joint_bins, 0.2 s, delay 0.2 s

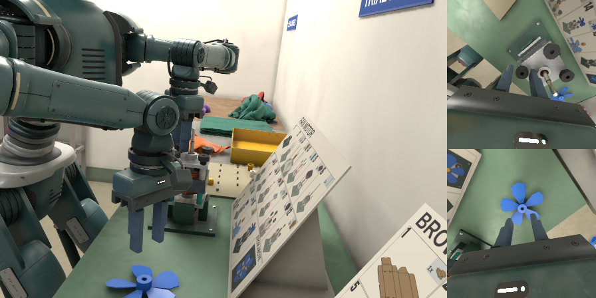R joints 89 76 -103 126 -99 78 -100, 345 -305 96, 1 1 -100, -48 -88 -1, 36. L joints 89 18 -87 119 -89 93 -37, 311 11 173, -1 1 -100, 66 -75 -1, 34. Torso joints 377. Base. Camera 520 -864 421, -12 96 -27, 98 15 11

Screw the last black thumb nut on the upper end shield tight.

128 128 128 128 128 128 128 84 127 128 129 128 128 128 215 78 128 128 128 128
